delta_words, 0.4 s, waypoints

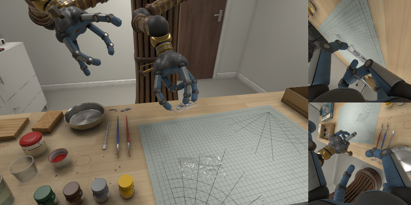R -176 180 587, 69 70 -19, -59 70 41, 195, tips 0 -141 158, 37 0 179, 0 140 161, -37 0 179. L 94 327 529, 30 78 -55, -47 62 62, 0, tips 0 -34 123, 60 0 180, 0 -20 179, -60 0 180. Camera 434, 0 54 84, 100 1 0

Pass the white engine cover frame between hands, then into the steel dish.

R right 30 down 7 away 5t500500500i500500500m500500500r500500500 L left 12 up 32 away 12 tipaway 1 cw 14 tipleft 8t500500500i493500499m500500500r507500499
